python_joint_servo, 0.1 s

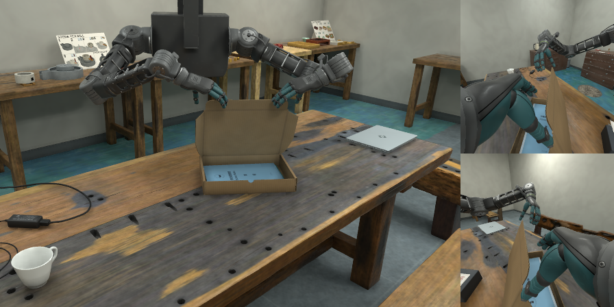R joints 58 25 -52 97 95 -70 4, 467 58 318, -43 36 -83, 46 88 15, 96, tips 15 -10 123, 21 104 124, 4 104 125, -12 105 121. L joints 37 59 -19 87 119 -98 -30, 464 337 317, -42 -38 -82, -48 86 -15, 96, tips 15 10 124, 21 -104 125, 4 -104 126, -13 -105 122. Torso joints 338. Base. Camera 1930 -52 711, -92 12 -38, 12 99 3
right.servo_j([1.011, 0.437, -0.900, 1.694, 1.654, -1.214, 0.065])
right.gripper.move(0.096)
right.move_thumb(0.015, -0.010, 0.123)
right.move_index(0.021, 0.104, 0.124)
right.move_middle(0.004, 0.104, 0.125)
right.move_ring(-0.012, 0.105, 0.121)
left.servo_j([0.654, 1.028, -0.328, 1.515, 2.078, -1.707, -0.527])
left.gripper.move(0.096)
left.move_thumb(0.015, 0.010, 0.124)
left.move_index(0.021, -0.104, 0.125)
left.move_middle(0.004, -0.104, 0.126)
left.move_ring(-0.013, -0.105, 0.122)
torso.move(0.338)
base.move(0.000, 0.000, 0.000)

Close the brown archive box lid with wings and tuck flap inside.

right.servo_j([0.958, 0.449, -0.914, 1.711, 1.636, -1.187, 0.037])
right.move_thumb(0.015, -0.011, 0.123)
right.move_index(0.022, 0.105, 0.125)
right.move_ring(-0.013, 0.104, 0.122)
left.servo_j([0.584, 1.035, -0.322, 1.529, 2.071, -1.681, -0.565])
